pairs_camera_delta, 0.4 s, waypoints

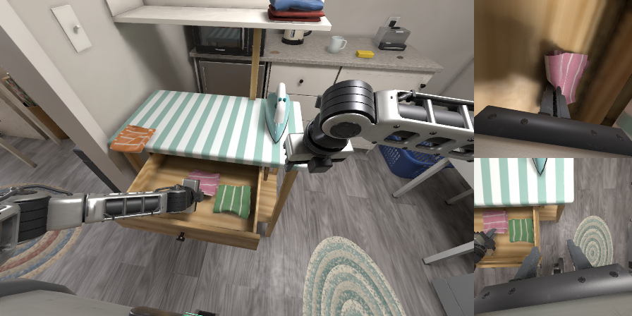R 156 20 431, 4 40 91, 100 -6 -2, 54. L -155 136 708, 9 7 99, 13 -99 6, 3. Base. Head 9 49. Camera 1355, 0 -66 -75

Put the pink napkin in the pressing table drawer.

R: rotation rx=-0.2 ry=+0.3 rz=+0.9 | L: position x=+0 y=-5 z=+0 rotation rx=-0.1 ry=+0.0 rz=+0.0 grip=+11 | base forward=+1 left=+0 turn_left=+0.0
